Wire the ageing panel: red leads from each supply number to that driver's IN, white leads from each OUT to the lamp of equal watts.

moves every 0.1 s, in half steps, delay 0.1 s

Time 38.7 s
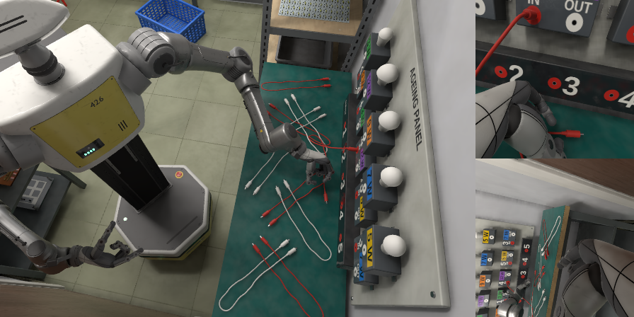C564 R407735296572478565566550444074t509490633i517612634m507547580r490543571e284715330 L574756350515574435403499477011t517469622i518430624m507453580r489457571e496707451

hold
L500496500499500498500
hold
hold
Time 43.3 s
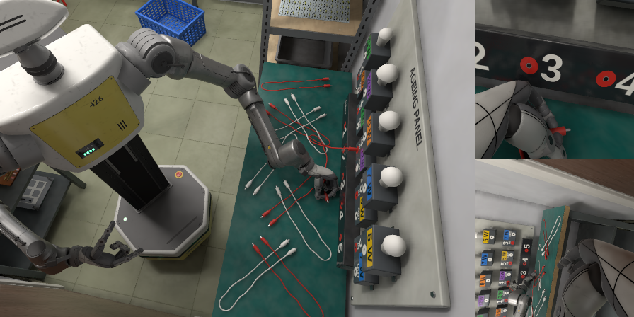C564 R407735296572477565566550444074t509490633i517612634m507547580r490543571e284714330 L580766340514574435402500479000t518461622i519440622m507453575r489456567e497714437

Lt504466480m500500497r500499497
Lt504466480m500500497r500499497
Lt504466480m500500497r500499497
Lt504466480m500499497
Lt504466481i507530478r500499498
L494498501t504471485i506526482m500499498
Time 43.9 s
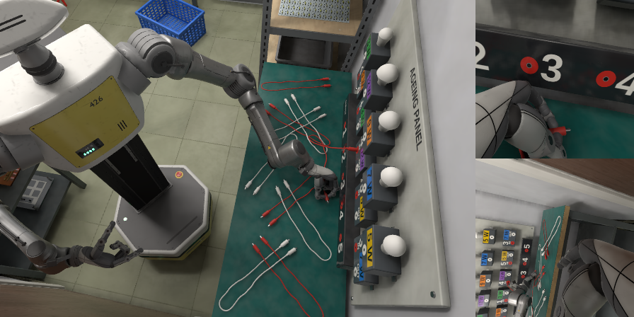C564 R407735296572477565566550444074t509490633i517612634m507547580r490543571e284714330 L580766340514574435402500479000t518461622i520440622m507453569r489455562e497714437

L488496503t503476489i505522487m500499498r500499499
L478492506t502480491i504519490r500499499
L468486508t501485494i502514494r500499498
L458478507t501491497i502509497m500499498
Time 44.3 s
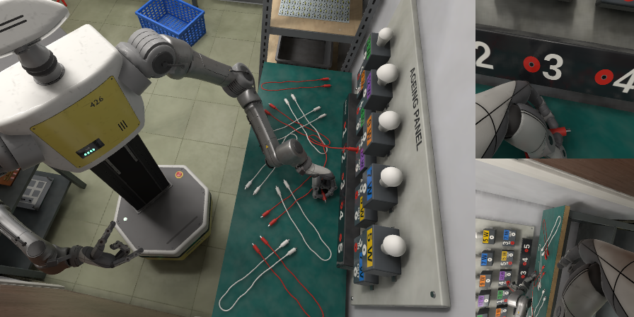C564 R407735296572477565566550444074t509490633i517612634m507547580r490543571e284714330 L577765340514574435402500479000t518461622i519440623m507451567r489454560e496715439

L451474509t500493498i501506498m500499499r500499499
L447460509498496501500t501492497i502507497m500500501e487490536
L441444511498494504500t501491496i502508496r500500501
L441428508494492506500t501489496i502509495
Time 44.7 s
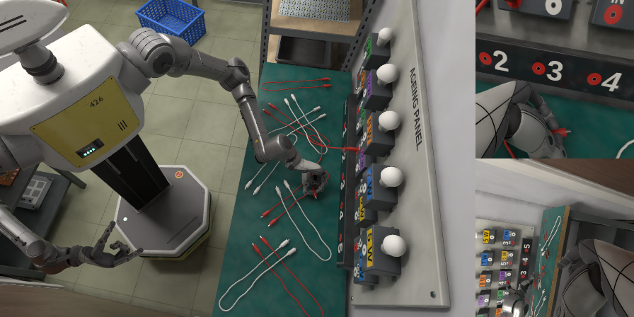C564 R407735296572477565566550444074t509490633i517612634m507547580r490543571e284715330 L564756343515574434403499476000t518462623i520440624m507451567r489453559e491713448

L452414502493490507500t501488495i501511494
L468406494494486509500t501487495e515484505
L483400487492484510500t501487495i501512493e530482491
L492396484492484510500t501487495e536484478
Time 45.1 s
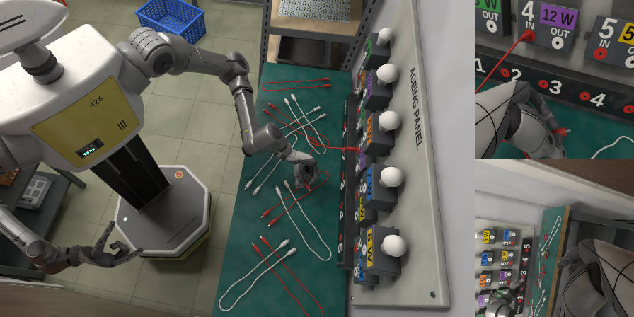C564 R407735296572477565566550444074t509490633i517612634m507547580r490543571e284715330 L557739343518571432406493468000t518461622i519440624m507451567r489453560e492711450

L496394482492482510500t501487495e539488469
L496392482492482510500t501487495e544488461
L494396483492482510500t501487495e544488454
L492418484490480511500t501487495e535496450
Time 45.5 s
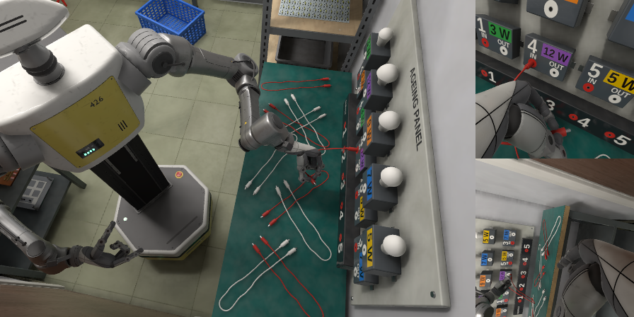C564 R407735296572477565566550444074t509490633i517612634m507547580r490543571e284715330 L556717339522568430412483456000t518461623i519440623m507451567r489453560e500708444

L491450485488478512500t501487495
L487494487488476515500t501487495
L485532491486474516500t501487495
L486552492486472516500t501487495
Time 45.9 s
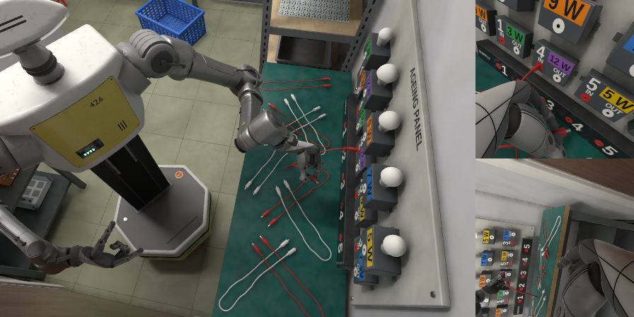C564 R407735296572477565566550444074t509490633i517612634m507547580r490543571e284715330 L555710336527565429423471444000t518461623i519440623m507451567r489453560e503710434

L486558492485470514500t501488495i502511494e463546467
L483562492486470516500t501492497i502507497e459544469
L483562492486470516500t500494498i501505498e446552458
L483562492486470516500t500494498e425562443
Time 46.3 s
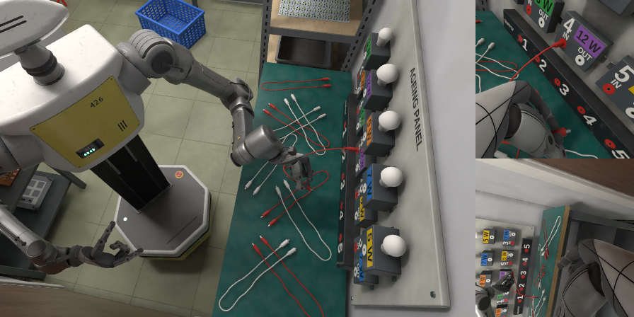C564 R407735296572477565566550444074t509490633i517612634m507547580r490543571e284715330 L552724334536560429441455433000t518461623i519440624m507451567r489453560e495721426

L483562492484470517500i501506497e411564433
L488558491486470516500t501493497i501507496e414554429
L495554491487472513500t501491496i502508495e426540430
L517542489488474512500t501490496i502509495e448526427
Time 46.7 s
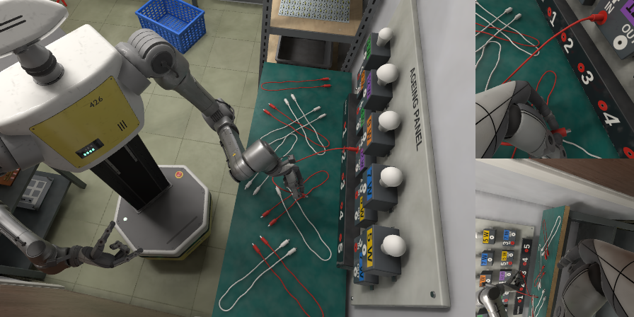C564 R407735296572477565566550444074t509490633i517612634m507547580r490543571e284714330 L550737332544557431463442428000t518462623i519440624m507451567r489453560e477733413

L542528488490478511500t501489496i502511495e478510427
L564516486492482510500t501487495i501512494e516494438
L578508485491484508500t501487495e535484443
L581502487493484507500t501487495e538480439
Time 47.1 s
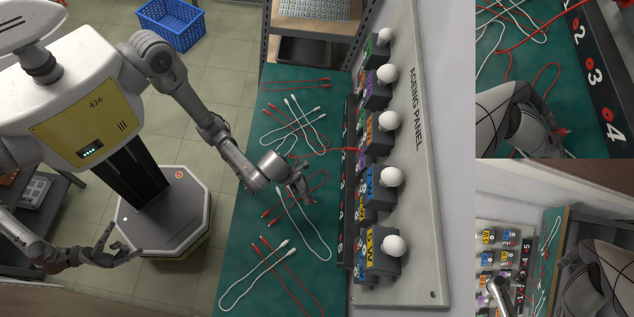C564 R407735296572477565566550444074t509490633i517612634m507547580r490543571e284715330 L560743329550556434479434428000t518462622i519440624m507451567r489453560e472736398

L577500488494486506500t501487495e536478440
L558498490496490505500t501487495
L536496494497492502500t501487495
L519494500t501488495
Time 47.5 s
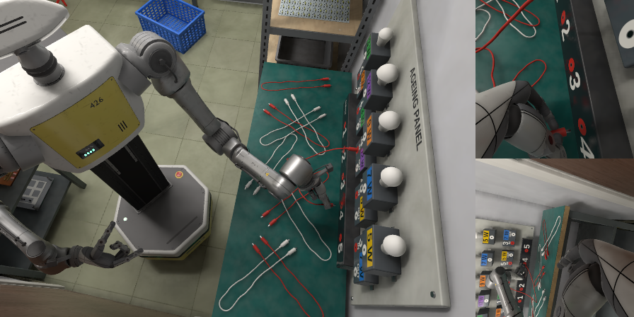C564 R407735296572477565566550444074t509490633i517612634m507547580r490543571e284715330 L576744326553556436490430430000t518462623i519440624m507451567r489453560e481731386

Lt501492497i502508496
L501498502500500500500t500494498i501506497
hold
hold
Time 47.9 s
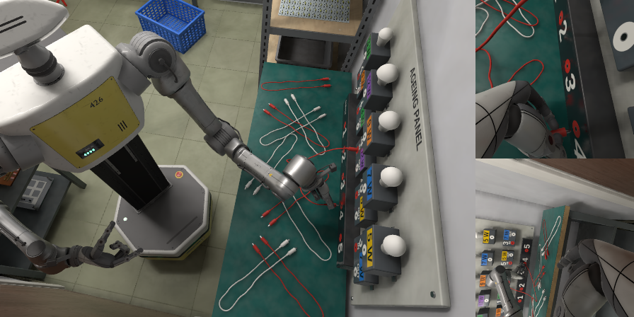C564 R407735296572477565566550444074t509490633i517612634m507547580r490543571e284715330 L577744326554556437490430430000t518462623i519440624m507451567r489453560e481731385

hold
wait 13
L499496503499502503500
L502496503500506504500
L505496504503508508500
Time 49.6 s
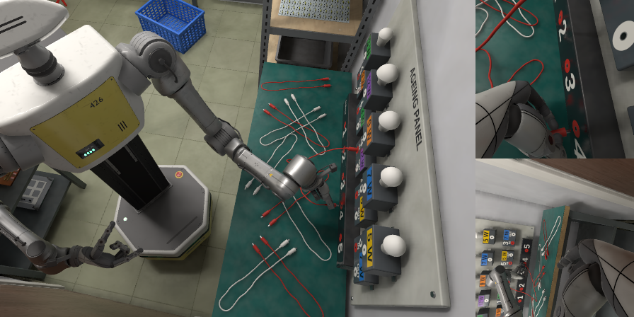C564 R407735296572477565566550444074t509490633i517612634m507547580r490543571e284715330 L577743326552556436490429430000t518462623i519440624m507451567r489453560e482730386

L505496504501508509500
L505496504501508509500
L505496504501506506500
L507496503500504504500
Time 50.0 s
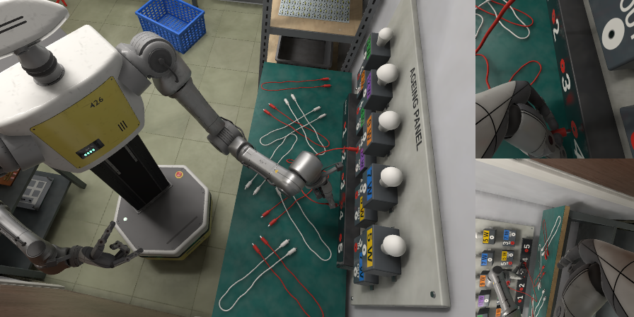C564 R407735296572477565566550444074t509490633i517612634m507547580r490543571e284715330 L578743326545560434490430430000t518462623i519440624m507451567r489453560e486728385

L507498500
L506498499
L506498499
hold
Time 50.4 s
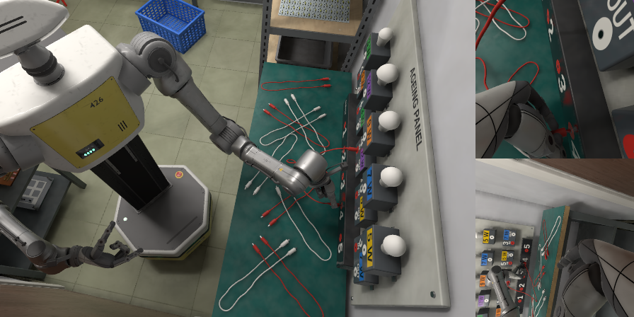C564 R407735296572477565566550444074t509490633i517612634m507547580r490543571e284715330 L579743326543561433490430430000t518462623i519440624m507451567r489453560e487728385

Lt500493498i501507497
L501498502t501492497i502508496
Lt501491496i502509495
Lt501489496i502510495
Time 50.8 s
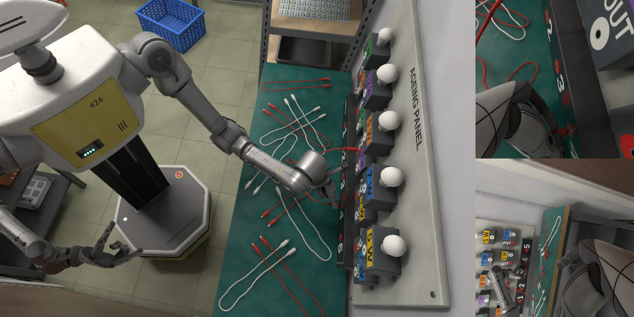C564 R407735296572477565566550444074t509490633i517612634m507547580r490543571e284715330 L579743326543561433490430430000t518462623i519440624m507451567r489453560e487727385

Lt501488496i502512494
Lt501487495i502513493
Lt501487495
Lt501487495
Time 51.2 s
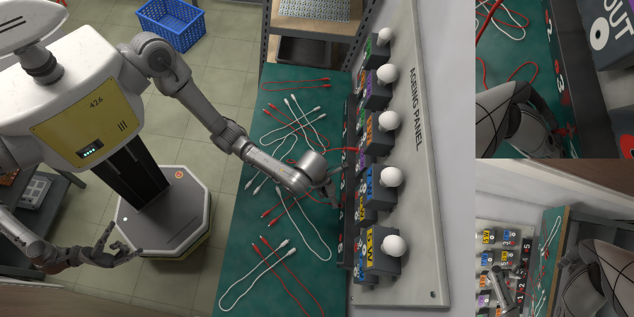C564 R407735296572477565566550444074t509490633i517612634m507547580r490543571e284715330 L580743326543561433490430430000t518461623i519440624m507451567r489453560e487727385

Lt501487495
Lt501487495
Lt501487495
Lt502479491i504520488m500501501r500501501
Lt504468483i507529478m500501502r500501502
Lt505464479i508532473m500500501r500500501
Lt505463479i508533473
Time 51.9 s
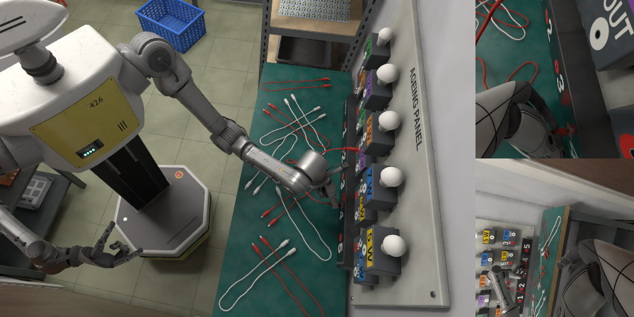C564 R407735296572477565566550444074t509490633i517612634m507547580r490543571e284715330 L580743326543561433490430430000t518461623i519440624m507452569r489454561e487727385

L506498501t505464478i508533472m500499499
L510500501t505464478i508534472r500500499
L514500500t504465479
L517500501t504465479
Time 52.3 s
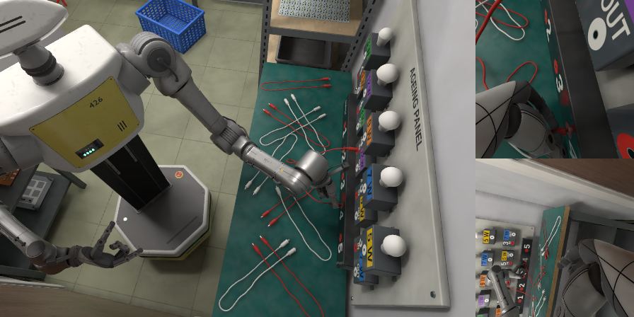C564 R407735296572477565566550444074t509490633i517612634m507547580r490543571e284715330 L580743326543561433490430430000t518460623i519439624m507451568r489453561e488727385

L519500500t504465479
L521500499t504465479
L517500501t505464478i508534473
Lt505464478
